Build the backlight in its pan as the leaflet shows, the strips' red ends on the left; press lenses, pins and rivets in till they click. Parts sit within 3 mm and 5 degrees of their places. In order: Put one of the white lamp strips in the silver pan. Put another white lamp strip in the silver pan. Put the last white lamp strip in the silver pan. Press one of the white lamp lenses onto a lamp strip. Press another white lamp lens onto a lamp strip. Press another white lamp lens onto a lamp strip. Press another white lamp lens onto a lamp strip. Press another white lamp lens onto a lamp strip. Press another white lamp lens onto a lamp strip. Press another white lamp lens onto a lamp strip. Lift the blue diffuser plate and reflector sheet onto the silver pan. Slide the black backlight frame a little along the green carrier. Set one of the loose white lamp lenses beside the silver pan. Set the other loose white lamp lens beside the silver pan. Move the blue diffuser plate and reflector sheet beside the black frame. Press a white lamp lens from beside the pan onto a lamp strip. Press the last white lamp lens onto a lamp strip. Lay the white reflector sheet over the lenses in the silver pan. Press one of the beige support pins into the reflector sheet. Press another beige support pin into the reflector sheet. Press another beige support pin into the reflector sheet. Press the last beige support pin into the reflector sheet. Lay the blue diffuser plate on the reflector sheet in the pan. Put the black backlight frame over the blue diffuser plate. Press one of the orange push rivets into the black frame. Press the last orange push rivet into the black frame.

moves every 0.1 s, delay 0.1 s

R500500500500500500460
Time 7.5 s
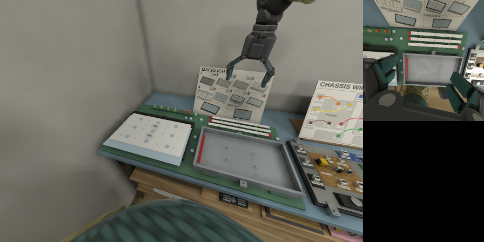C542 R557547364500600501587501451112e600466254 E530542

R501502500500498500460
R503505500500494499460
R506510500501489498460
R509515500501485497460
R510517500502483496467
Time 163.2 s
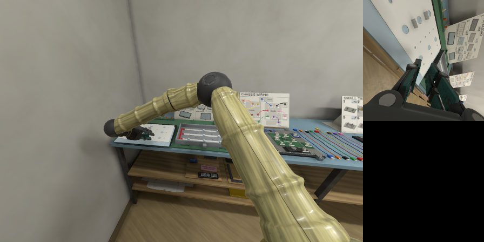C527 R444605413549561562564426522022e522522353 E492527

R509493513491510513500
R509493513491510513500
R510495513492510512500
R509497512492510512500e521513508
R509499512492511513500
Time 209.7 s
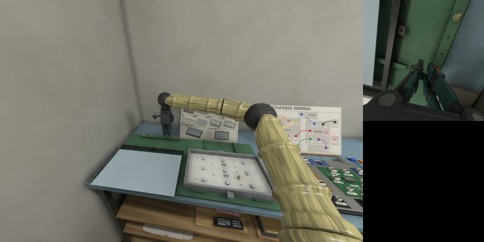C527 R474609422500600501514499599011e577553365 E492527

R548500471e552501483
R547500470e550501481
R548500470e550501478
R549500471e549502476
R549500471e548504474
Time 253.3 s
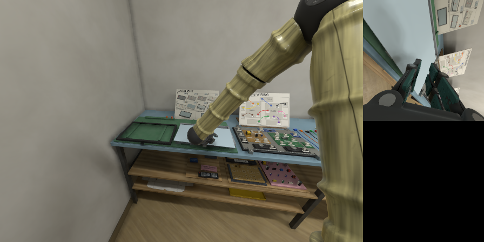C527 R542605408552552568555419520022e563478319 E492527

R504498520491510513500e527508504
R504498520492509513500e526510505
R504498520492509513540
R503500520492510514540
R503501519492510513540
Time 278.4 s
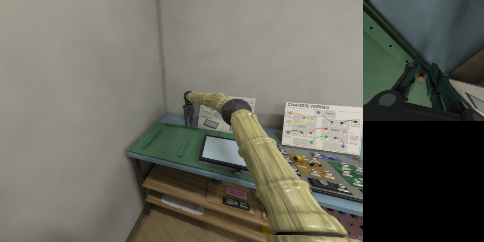C527 R511621479500600500597500522026e552549366 E492527

hold
R500500500500500500481
hold
hold
hold
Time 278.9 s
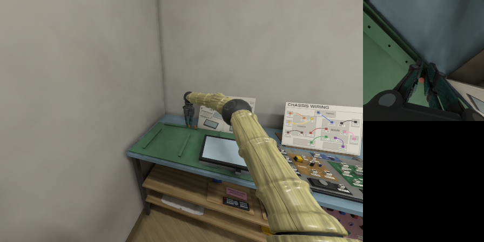C527 R511622479500600500597500522013e552549367 E492527

hold
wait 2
R499493500
R500485500
R501474499
R505468495500501500500
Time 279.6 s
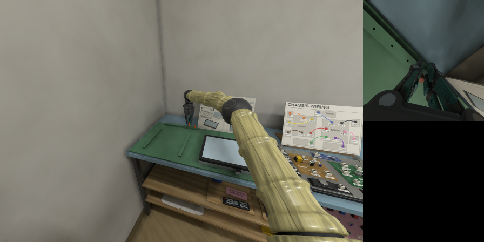C527 R511617479500600500597500522013e552547366 E492527

R521475486500504500500e531473490
R538486476500507500500e553467485
R547495470499509501500e559469481
R548499468499510501500e556472478
R546500468499509500500e552477477
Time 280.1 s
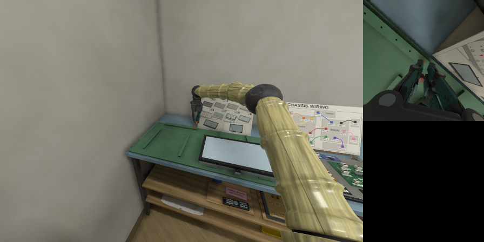C527 R527609468500600501599500511013e570532360 E492527

R547499469499509500500e549480476
R548499469499509500500e547483475
R548500469499509500500e545485474
R547500469499509500500e543488473
R546499470499509500500e541490472
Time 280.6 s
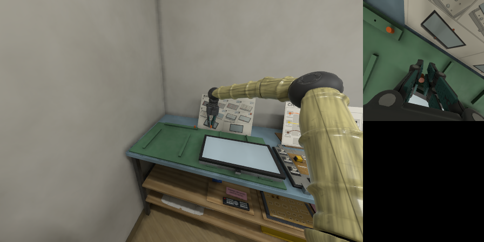C527 R553608451500600501600500494013e598521346 E492527

R547500469499509500500e539491471
R547500469499509500500e539493470
R547499469499509499500e538495469
R545500470499509499500e535497470
R537505476499508500500
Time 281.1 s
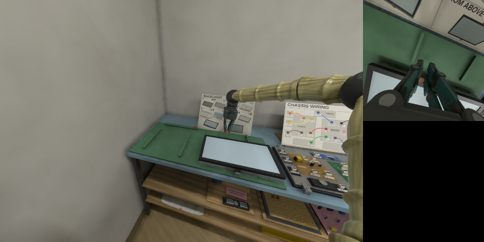C527 R579608435500600501597500478013e620517329 E492527

R527510483499505500500
R514511491
R504509497500501499500
hold
R499500500
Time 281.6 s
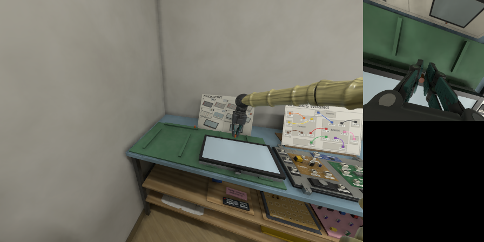C527 R589613429500600500596500471013e629517322 E492527

hold
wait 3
R499499500
hold
R498499500
hold
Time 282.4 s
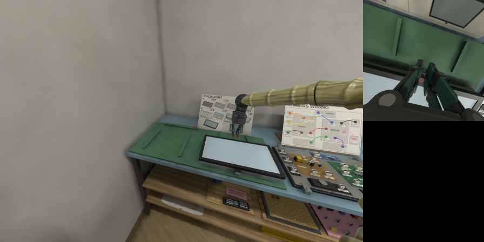C527 R589613429500600501596500471013e629517322 E492527

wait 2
R500500499
R500501497
R499501495
R498502494500499501500
R498502494
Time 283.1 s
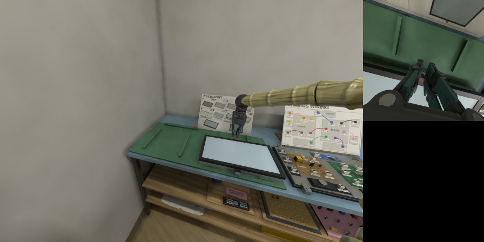C527 R588614428500600501596500471013e630517321 E492527

R500502496
R500501499
R499502500
R499504500
R500505499e502505501
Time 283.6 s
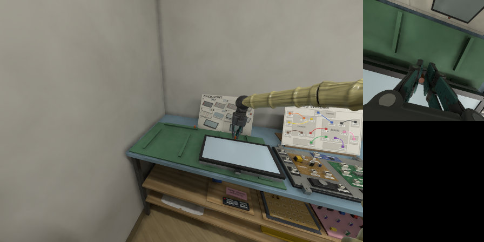C527 R588615426499600501596501472013e631518321 E492527

R500505499
R500505500
R499504500
R499504499
R499504499
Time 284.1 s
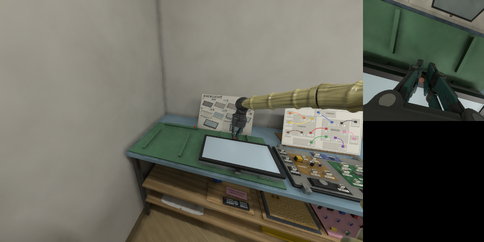C527 R588617426499600501596501472013e631519321 E492527

R500506500
R500508500
hold
R500508499
hold
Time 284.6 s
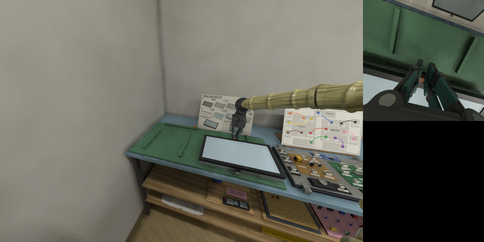C527 R588618427499600500596501472013e631519322 E492527

hold
R500503499
R500500500500500500510
R500499500500500500509
hold
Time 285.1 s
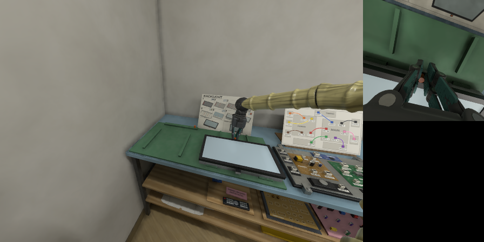C527 R588618427499600500596501472018e631519321 E492527

hold
R499498500
R500491500
R498483501500499500500
R486484508500494500503e492497507
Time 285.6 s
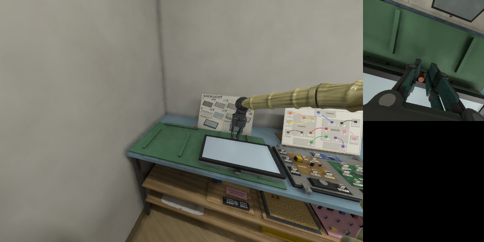C527 R588616427499600500596501472022e631518321 E492527

R474490517500489499500e483501518
R466498523500485499500
R463501525500483500500
R462501525500482500500
R461502526500482500500
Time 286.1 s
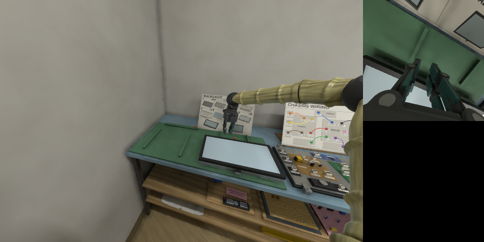C527 R575612436500600500600500493025e620519330 E492527

R461502527501482500500e471511526
R462501526501482500500e472513525
R463501525501482500500e470513524
R462502526501482500500e467513524
R461502526500482500500e466515523
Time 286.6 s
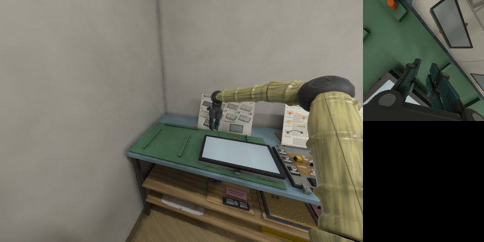C527 R554613450500600500596500527025e603524345 E492527

R462501526500483500500
R462501526501483500500
R462501525501482500500
R462501525501482500500
R464502524501483500500
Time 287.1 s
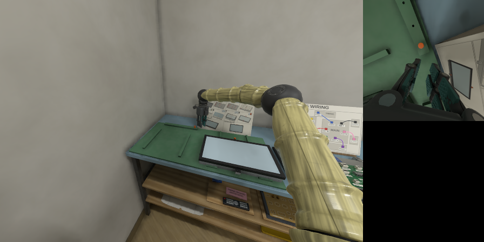C527 R533614465500600499581500558025e582534358 E492527

R472501519501487500500
R481500513501491500500
R491499507
hold
hold
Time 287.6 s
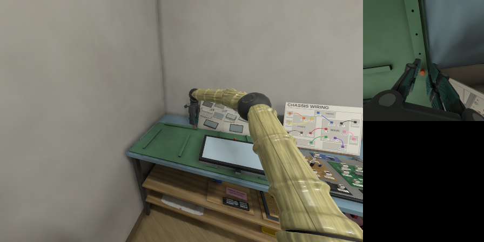C527 R520615473500600500567500574025e566542364 E492527

hold
hold
hold
R501500500
hold
hold
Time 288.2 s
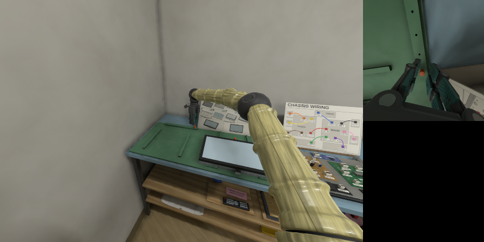C527 R520615474500600500567500574025e566541363 E492527

hold
R499507500e502506501
R499514500e502510503
R500517500
R500514500
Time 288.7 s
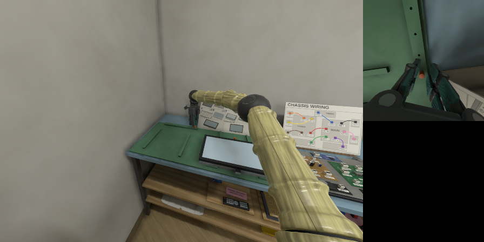C527 R520618474500600500567500574025e567543364 E492527

R499508499
hold
hold
R500499500500499500482
hold
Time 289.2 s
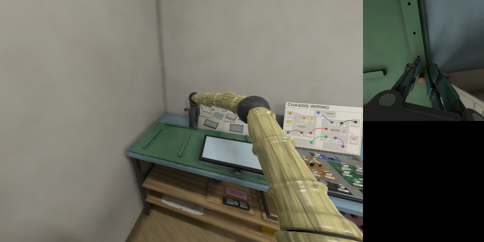C527 R520622474500600500567500574025e567545364 E492527

R499500500500500500500
hold
R500499499
hold
hold
hold
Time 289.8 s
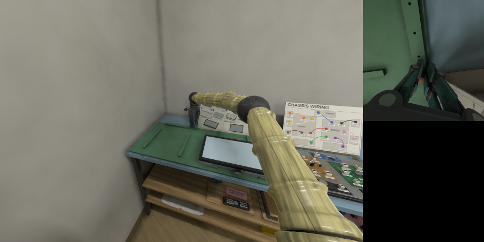C527 R520621474500600500567500574013e567545364 E492527

R499494500
R500486500
R500474498
R501468494500498500500
R507474481500491500500
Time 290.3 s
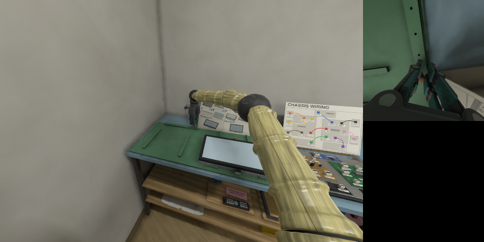C527 R520616473500600500567500574013e567542363 E492527

R513488467500484500500e542476483
R517496460499481500500e548480481
R516499459499481500500e545483480
R514500459499481500500e543486479
R515500458499481500500e541490480
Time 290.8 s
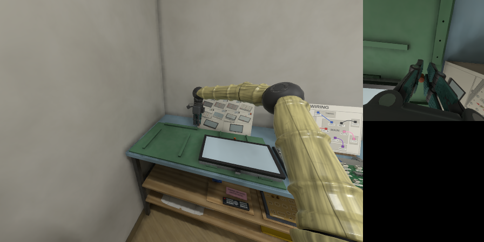C527 R526609457501600502544498590013e586529354 E492527

R516500458499481500500
R516500459498481500500
R515500459498480500500
R515501459499480500500e537499478
R516500458499481500500e537502478
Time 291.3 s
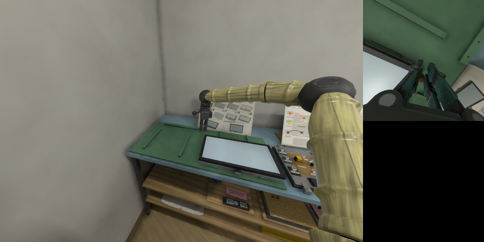C527 R535609435500600501509499600013e608524342 E492527

R516500459499481500500e535502477
R515501459499481500500e533503477
R515500459499481500500e532505477
R515500459498480500500e531506476
R515500459498481500500e530508476
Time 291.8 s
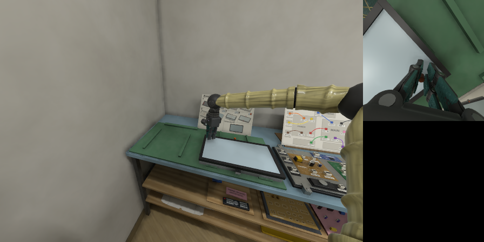C527 R543609412500600502473498596013e627525329 E492527

R515501459499481500500e530509475
R515500459499481500500e530510474
R515500458499481500500e529512474
R515500459499480499500e529514473
R515501459499480499500
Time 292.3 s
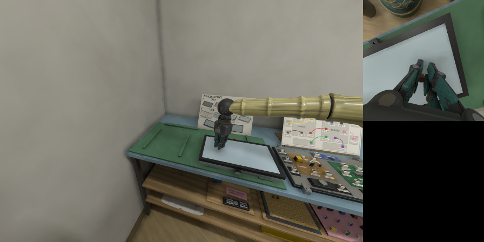C527 R552609390500600501440499580013e644530315 E492527

R515501459499481500500
R515500459499481500500
R515500459499481500500
R515500460499481500500e523525472
R514501461499481499500e523528473
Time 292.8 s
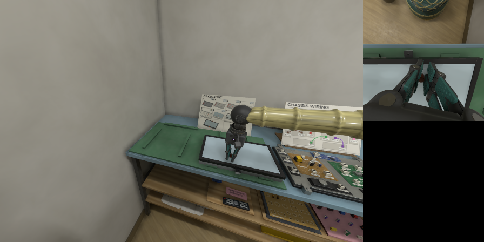C527 R560609368499600502415499553013e659540299 E492527

R512505467499484499500
R508509476499489500500
R504510487499494500500
R501509496
R500505500
